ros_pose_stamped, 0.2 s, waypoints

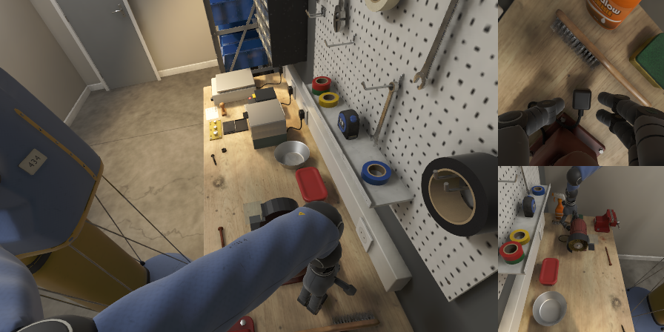R 858 -382 75, 3 -3 -100, -77 -63 0, 51, tips 0 -38 177, 15 36 178, -15 36 178. Camera 736 -604 885, -2 69 -72, 98 -13 -15
pose: {position: {x: 0.8579, y: -0.3815, z: 0.0750}, orientation: {x: 0.903, y: -0.428, z: 0.019, w: 0.010}}
gripper: {position: 0.0513}
thumb: {thumb_x: 0.0000, thumb_y: -0.0377, thumb_z: 0.1768}
index: {index_x: 0.0152, index_y: 0.0361, index_z: 0.1780}
middle: {middle_x: -0.0152, middle_y: 0.0361, middle_z: 0.1780}

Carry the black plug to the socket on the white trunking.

pose: {position: {x: 0.8573, y: -0.3837, z: 0.0609}, orientation: {x: 0.904, y: -0.427, z: 0.018, w: 0.005}}
gripper: {position: 0.0436}
thumb: {thumb_x: 0.0000, thumb_y: -0.0303, thumb_z: 0.1753}
index: {index_x: 0.0152, index_y: 0.0306, index_z: 0.1770}
middle: {middle_x: -0.0152, middle_y: 0.0306, middle_z: 0.1770}
